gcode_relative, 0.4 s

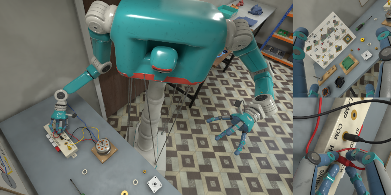R 258 -540 52, 71 -3 -70, 45 -75 48, 20, tips 0 -17 123, 17 0 124, 0 17 123, -16 0 124. L 348 257 378, 54 -75 -37, -77 -63 15, 126, tips 0 73 123, 73 0 123, 0 -73 123, -73 0 123. Base. Camera 650 -57 896, -66 1 -76, -9 99 8

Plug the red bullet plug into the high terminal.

T1 G91 G1 X-0.7 Y0.2 Z-3.2 A0.0 B0.0 C0.0 S10.2
T1 M100 (thumb) 0.0 5.3 0.0
T1 M100 (index) 2.8 0.0 -0.8
T1 M100 (middle) 0.0 0.1 0.3
T1 M100 (ring) 6.7 0.0 -0.7
